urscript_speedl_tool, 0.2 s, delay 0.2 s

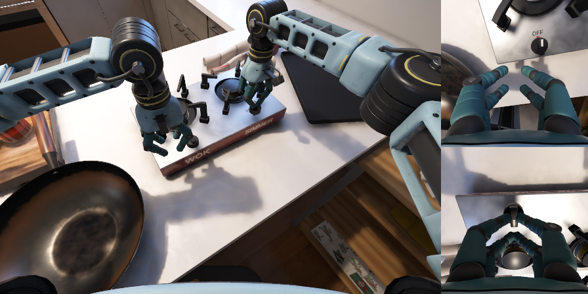R 96 420 465, -1 100 -5, -86 -4 -50, 5, tips 18 -11 129, 19 10 130, -19 4 131, -19 -5 130. L -116 378 273, 0 100 0, 94 0 35, 19, tips 19 18 131, 19 -18 131, -19 -18 131, -19 17 131. Base. Head 0 55. Camera 523, 0 82 57, 100 0 0

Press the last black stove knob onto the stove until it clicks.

speedl(in_tool([-0.004, 0.000, 0.021, 0.00, 0.00, 0.00]), a=5) # right
rq_move(255) # right
set_thumb([0.000, 0.000, 0.000]) # right
set_index([0.000, 0.000, 0.000]) # right
set_middle([0.000, 0.000, 0.000]) # right
set_ring([0.000, 0.000, 0.000]) # right
speedl(in_tool([0.000, 0.000, 0.000, 0.00, 0.00, 0.00]), a=5) # left
rq_move(212) # left
set_thumb([0.000, 0.000, 0.000]) # left
set_index([0.000, 0.000, 0.000]) # left
set_middle([0.000, 0.000, 0.000]) # left
set_ring([0.000, 0.000, 0.000]) # left
set_base([0.000, 0.000, 0.00])
set_head([0.00, 0.00])
